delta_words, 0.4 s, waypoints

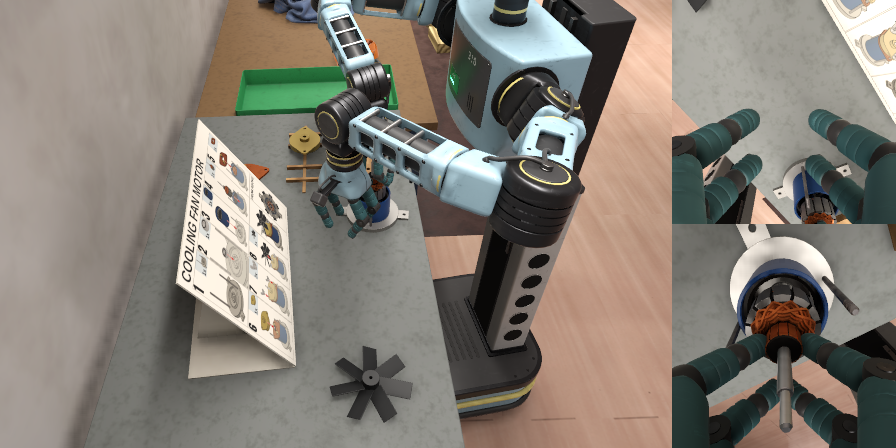R 74 747 893, 14 99 -6, 50 -2 87, 17, tips 19 -17 130, 19 17 131, -19 3 130, -19 -7 130. L -2 680 695, 0 100 0, -84 0 54, 32, tips 19 24 131, 19 -24 131, -19 -24 131, -19 24 131. Base. Camera 866, -2 70 71, 100 3 0

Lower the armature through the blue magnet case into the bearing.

R down 30 tipaway 1 tipleft 1 close 15t500520491i500469483m500472480r500528481 L right 0 tipaway 0t500500499i500500500m500500500r500500500 B500500500
